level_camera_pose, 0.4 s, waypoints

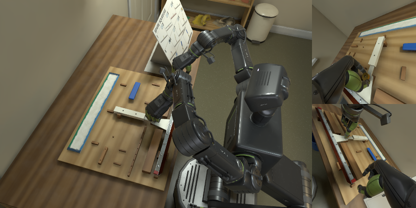R 147 860 817, 0 100 -1, -95 0 -31, 18, tips 15 24 124, 16 70 125, 6 43 74, -10 40 66, -21 39 60. L 25 881 601, 0 100 0, 84 0 54, 9, tips 15 -29 124, 15 -63 125, 6 -44 67, -10 -41 59, -21 -40 54. Base. Camera 945, 3 79 61, 100 -4 0
R537715454500600499405500469018t500500500i500500500m500500500r500500500l500500500 L506720400500600500584500554009t500500500i500500500m500500500r500500500l500500500 B500500500

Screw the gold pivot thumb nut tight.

R537715454500600499405500469017m500499500r500500499l500500499 L506720401500600500595500470000t501486496i502514496m500500497r500499497l500499498
